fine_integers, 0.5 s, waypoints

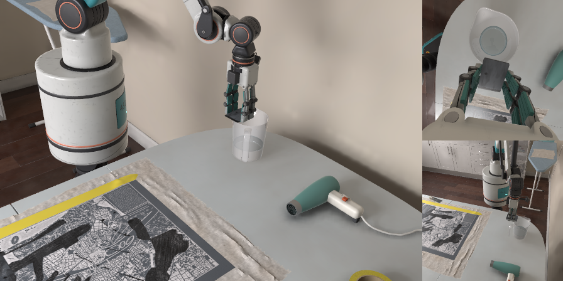R 557 -186 201, 0 -1 -100, 74 -67 1, 54. Camera 548 -1480 917, -5 84 -54, 100 8 3
55723,-18587,20106,28628,12708,-49,5438

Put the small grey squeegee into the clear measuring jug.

59526,-12652,19730,28667,12739,57,4569
